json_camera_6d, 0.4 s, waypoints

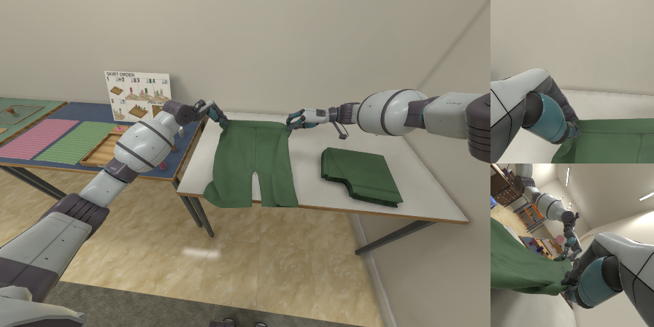R 219 -180 794, -63 19 75, -77 -25 -58, 0, tips 20 46 154, 35 61 155, 5 61 153. L -102 -213 820, 66 39 65, 7 82 -56, 0, tips 20 -46 154, 26 -65 155, 7 -60 155. Base. Camera 661, 0 -65 -76
{"right": {"position": [0.219, -0.180, 0.794], "rotation": [-0.078, 0.948, -0.308, -0.773, -0.253, -0.581], "gripper": 0.000, "thumb": [0.020, 0.046, 0.154], "index": [0.035, 0.061, 0.155], "middle": [0.005, 0.061, 0.153]}, "left": {"position": [-0.102, -0.213, 0.820], "rotation": [0.749, -0.415, -0.516, 0.069, 0.824, -0.563], "gripper": 0.000, "thumb": [0.020, -0.046, 0.154], "index": [0.026, -0.065, 0.155], "middle": [0.007, -0.060, 0.155]}, "base": [0.000, 0.000, 0.000]}

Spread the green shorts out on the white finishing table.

{"right": {"position": [0.225, -0.165, 0.857], "rotation": [-0.189, 0.908, -0.374, -0.803, -0.362, -0.474], "gripper": 0.001, "thumb": [0.025, 0.075, 0.142], "index": [0.028, 0.043, 0.147], "middle": [0.006, 0.055, 0.150]}, "left": {"position": [-0.102, -0.197, 0.885], "rotation": [0.775, -0.393, -0.495, 0.089, 0.844, -0.530], "gripper": 0.000, "thumb": [0.024, -0.077, 0.142], "index": [0.029, -0.045, 0.147], "middle": [0.007, -0.052, 0.150]}, "base": [0.000, 0.000, 0.000]}
